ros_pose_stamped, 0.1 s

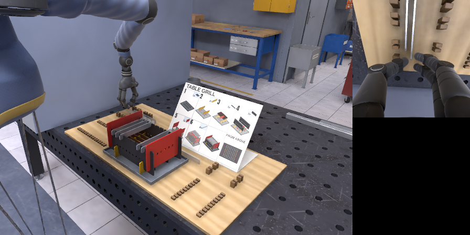R 904 21 75, 0 0 -100, -94 34 -1, 12, tips 0 -18 177, 15 17 178, -15 17 179. Base. Camera -389 -810 725, 83 34 -44, 38 -92 2
pose: {position: {x: 0.9039, y: 0.0206, z: 0.0751}, orientation: {x: -0.576, y: 0.818, z: -0.003, w: 0.000}}
gripper: {position: 0.0123}
thumb: {thumb_x: 0.0000, thumb_y: -0.0180, thumb_z: 0.1769}
index: {index_x: 0.0152, index_y: 0.0166, index_z: 0.1783}
middle: {middle_x: -0.0152, middle_y: 0.0170, middle_z: 0.1786}
base: {forward: 0.0000, left: 0.0000, turn_left: 0.000}

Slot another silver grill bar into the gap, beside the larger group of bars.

pose: {position: {x: 0.9044, y: 0.0207, z: 0.0693}, orientation: {x: -0.572, y: 0.820, z: -0.002, w: 0.000}}
thumb: {thumb_x: 0.0000, thumb_y: -0.0181, thumb_z: 0.1769}
index: {index_x: 0.0152, index_y: 0.0164, index_z: 0.1783}
middle: {middle_x: -0.0152, middle_y: 0.0169, middle_z: 0.1786}
